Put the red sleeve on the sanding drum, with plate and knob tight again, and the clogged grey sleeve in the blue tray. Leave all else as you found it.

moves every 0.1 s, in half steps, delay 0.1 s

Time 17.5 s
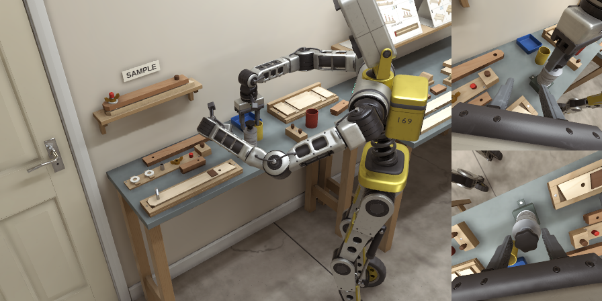C536 R507756648500600500406500466054e566705690 L481748631522560577596500472048e526727546

R500500500500610502500
R500500500500610500500
R500500500498612500500
R500500500498610500500e502516498
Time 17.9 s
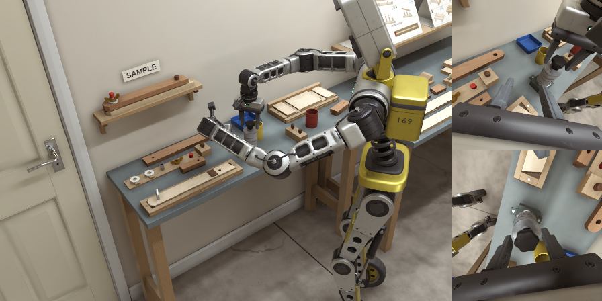C536 R507756648500600500412500547054e566706689 L481748631522560577596500472048e526727546

R500500502500610500500
R500502500500610500500
R500502500500610500500
R502500500500610500500
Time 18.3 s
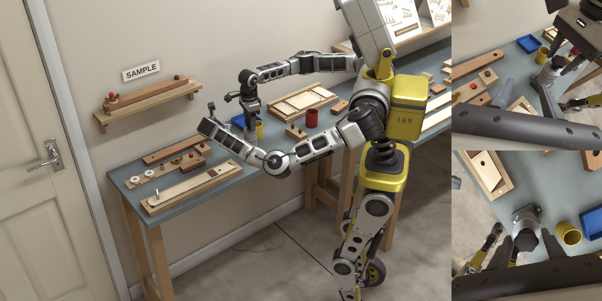C536 R507757649500600500477500597054e566709689 L481748631522560577596500472048e526727546

R500500500500610500500
R500500500500610500500
R500500500500610500500
R500502500500610500500
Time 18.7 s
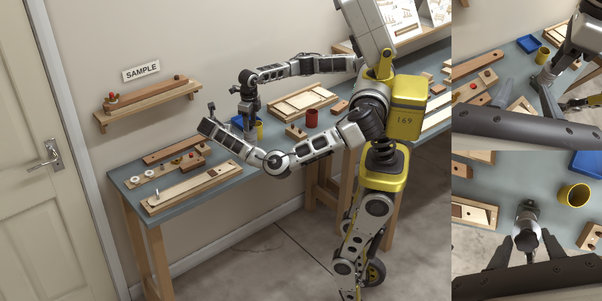C536 R507757648500600500557500582054e567711688 L481748631522560577596500472048e526727546

R500500500500610500500
R500500500500610500500
R500502500500610500500
R500500500500608500500
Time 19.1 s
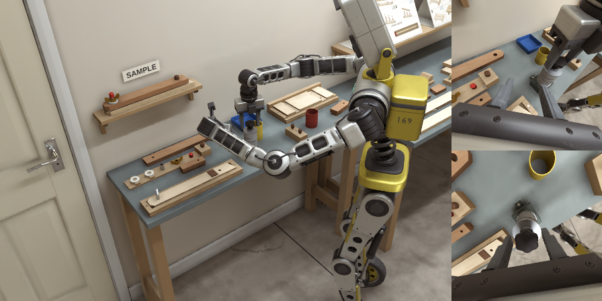C536 R507757649500600500599500513054e567713688 L481748631522560577596500472048e526727546

R500500500500592500500e501516492
R500500498500572500500
R500500500500542500500
R500500500
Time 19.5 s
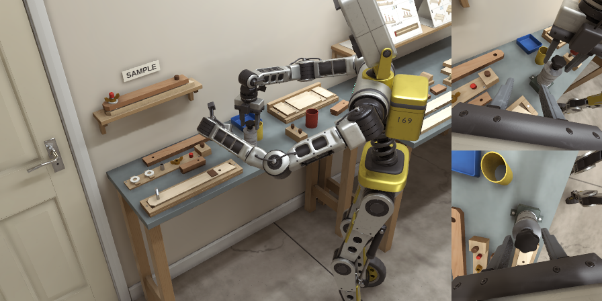C536 R507757648500600500585500447054e567716686 L481748631522560577596500472048e526727546

hold
R500500500500498500460
R500500500500500500460
R500500500500500500462
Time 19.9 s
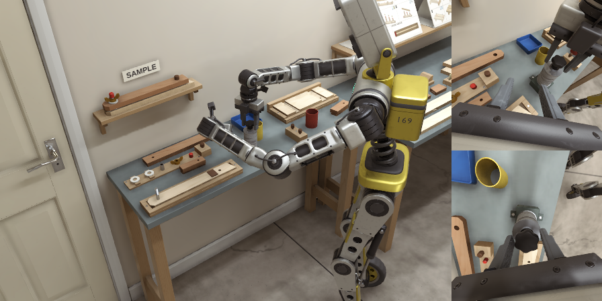C536 R507757648500600500581500442038e567716686 L481748631522560577596500472048e526727546

hold
R500500500500494500500
R500500500500466500500
R500500500500434500500
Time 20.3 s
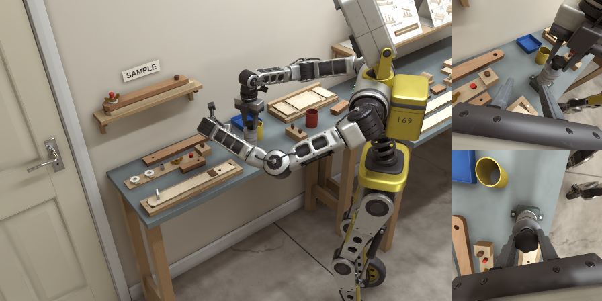C536 R507757648500600500582500443037e567716686 L481748631522560577596500472048e526727546

R500500500500410500500
R500500500502396500500
R500500500502390500500
R500498500502390500500
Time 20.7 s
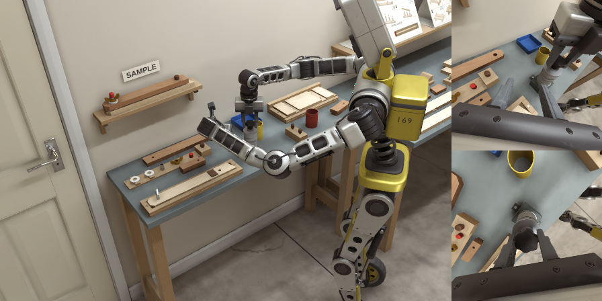C536 R507757648500600500600500502037e567713687 L481748631522560577596500472048e526727546

R500498500502390500500
R500498500502388500500
R500498500502388500500
R500498500502390500500
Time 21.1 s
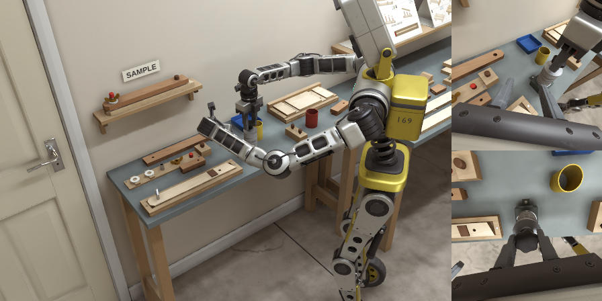C536 R507757648500600500565500576037e567710688 L481748631522560577596500472048e526727546

R500498500502390500500
R500498500502390500500
R500498500502390500500
R500498500502390500500e500496500
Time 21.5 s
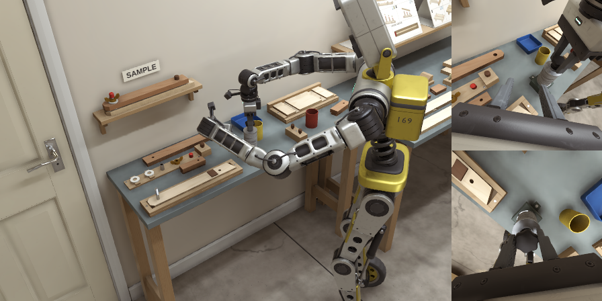C536 R507757648500600499487501599037e566708689 L481748631522560577596500472048e526727546

R500496500502390502500
R500496500502390502500
R500496500502388502500
R500496500502388502500
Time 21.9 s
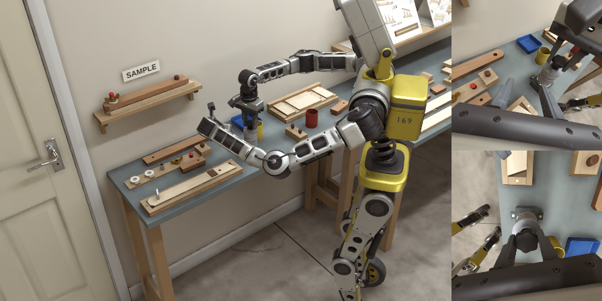C536 R507757648500600499418501557037e566707689 L481748631522560577596500472048e526727546

R500496500502390502500
R500496500500390502500
R500496500500390502500
R500496500500390500500
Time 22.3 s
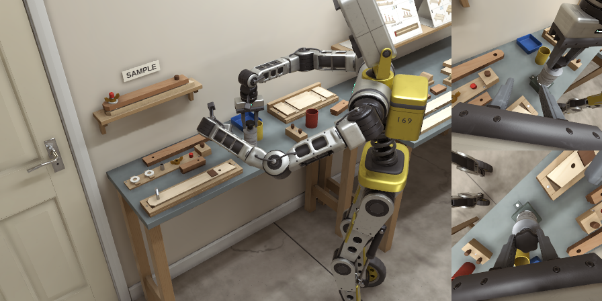C536 R507757648500600500403500477037e566705690 L481748631522560577596500472048e526727546

R500496500500390500500
R500496500500390500500
R500494500500390500500
R500494500500390500500
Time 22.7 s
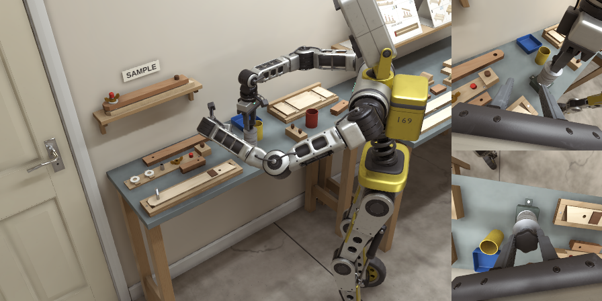C536 R507757648500600500452500412037e566703690 L481748631522560577596500472048e526727546

R500494500500388500500
R500494500500396500500
R500494500500436500500
R500494500500478500500
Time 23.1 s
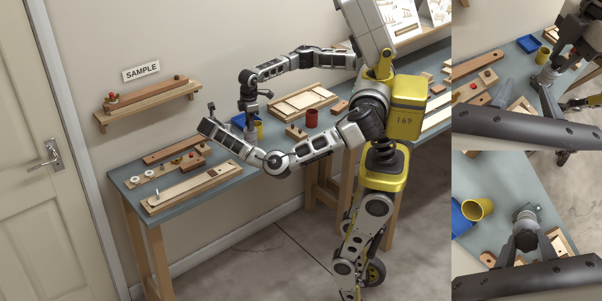C536 R507756648500600500531500405037e566702690 L481748631522560577596500472048e526727546

hold
hold
R500494500500500500516
hold
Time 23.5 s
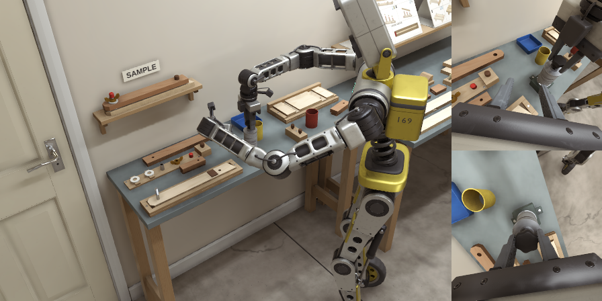C536 R507756648500600500541500409037e566702690 L481748631522560577596500472048e526727546

hold
hold
R502504500500526500500
R502504500500570500500
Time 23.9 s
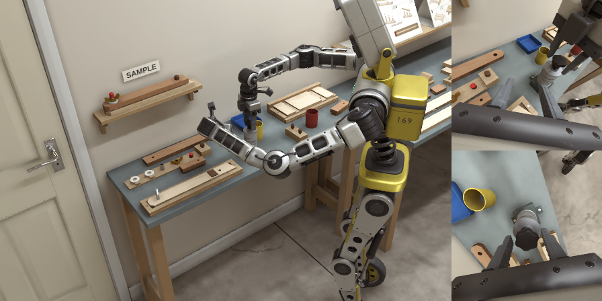C536 R507756648500600500538500408053e566701690 L481748631522560577596500472048e526727546

R500502500500600500500e502512500
R500500500500608500500
R500500500500610500500
R500500500500610500500
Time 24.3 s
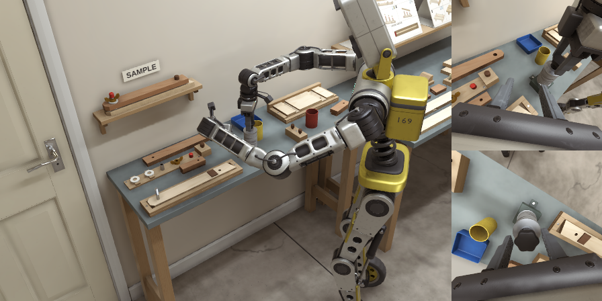C536 R507756648500600500466500406053e566703690 L481748631522560577596500472048e526727546

R500502500500610500500
R500502500500610500500
R500500500498610500500
R500500500498610502500
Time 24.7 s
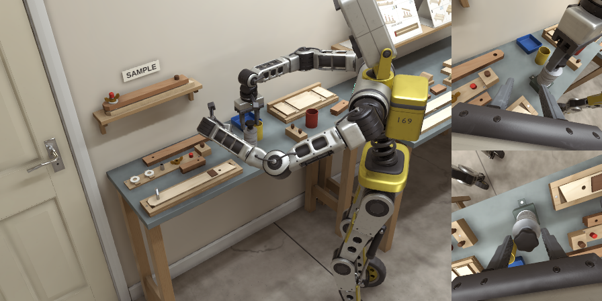C536 R507756648500600500407500462053e566704690 L481748631522560577596500472048e526727546

R500500500500610502500
R500500500500610500500
R500500500500610500500
R500500500500610500500
